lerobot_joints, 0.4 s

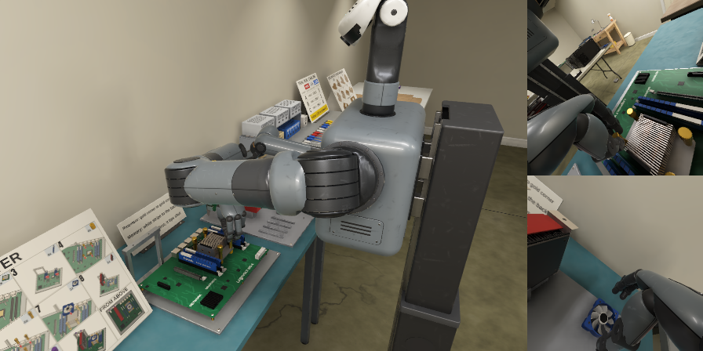R joints 7 43 -3 95 37 -62 11, 585 -441 55, 0 1 -100, 100 -5 0, 76, tips 17 0 123, 28 93 125, 6 93 125, -13 41 67. L joints 78 14 -83 80 107 -104 -131, 428 -44 79, 0 1 -100, 84 -55 -1, 5, tips 17 -35 123, 24 -56 125, 6 -57 124, -14 -43 56. Torso joints 711. Base. Camera -32 741 702, 37 -83 -43, -91 -41 0
{"right_j1.pos": 6.7, "right_j2.pos": 42.6, "right_j3.pos": -2.8, "right_j4.pos": 94.6, "right_j5.pos": 36.8, "right_j6.pos": -61.5, "right_j7.pos": 11.3, "right_grip.pos": 79, "right_thumb_x.pos": 16.7, "right_thumb_y.pos": 0.5, "right_thumb_z.pos": 123.4, "right_index_x.pos": 27.8, "right_index_y.pos": 92.6, "right_index_z.pos": 124.9, "right_middle_x.pos": 5.6, "right_middle_y.pos": 92.8, "right_middle_z.pos": 124.5, "right_ring_x.pos": -13.1, "right_ring_y.pos": 40.6, "right_ring_z.pos": 67.0, "left_j1.pos": 77.9, "left_j2.pos": 14.4, "left_j3.pos": -82.8, "left_j4.pos": 79.8, "left_j5.pos": 106.7, "left_j6.pos": -104.0, "left_j7.pos": -131.3, "left_grip.pos": 6, "left_thumb_x.pos": 17.4, "left_thumb_y.pos": -34.5, "left_thumb_z.pos": 123.1, "left_index_x.pos": 24.3, "left_index_y.pos": -56.1, "left_index_z.pos": 124.7, "left_middle_x.pos": 5.6, "left_middle_y.pos": -56.6, "left_middle_z.pos": 124.3, "left_ring_x.pos": -13.6, "left_ring_y.pos": -42.8, "left_ring_z.pos": 56.3, "t1.pos": 710.8, "forward.pos": 0.0, "left.pos": 0.0, "turn_left.pos": 0.0}

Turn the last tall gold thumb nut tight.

{"right_j1.pos": 6.7, "right_j2.pos": 42.6, "right_j3.pos": -2.8, "right_j4.pos": 94.6, "right_j5.pos": 36.8, "right_j6.pos": -61.5, "right_j7.pos": 11.4, "right_grip.pos": 79, "right_thumb_x.pos": 16.3, "right_thumb_y.pos": 0.5, "right_thumb_z.pos": 124.0, "right_index_x.pos": 27.7, "right_index_y.pos": 92.8, "right_index_z.pos": 124.9, "right_middle_x.pos": 5.6, "right_middle_y.pos": 93.0, "right_middle_z.pos": 124.5, "right_ring_x.pos": -13.2, "right_ring_y.pos": 40.6, "right_ring_z.pos": 67.0, "left_j1.pos": 77.6, "left_j2.pos": 14.9, "left_j3.pos": -82.4, "left_j4.pos": 79.9, "left_j5.pos": 107.1, "left_j6.pos": -103.7, "left_j7.pos": -129.9, "left_grip.pos": 5, "left_thumb_x.pos": 17.3, "left_thumb_y.pos": -33.5, "left_thumb_z.pos": 123.1, "left_index_x.pos": 24.3, "left_index_y.pos": -57.2, "left_index_z.pos": 124.8, "left_middle_x.pos": 5.6, "left_middle_y.pos": -57.6, "left_middle_z.pos": 124.3, "left_ring_x.pos": -13.5, "left_ring_y.pos": -42.9, "left_ring_z.pos": 56.2, "t1.pos": 710.8, "forward.pos": 0.0, "left.pos": 0.0, "turn_left.pos": 0.0}
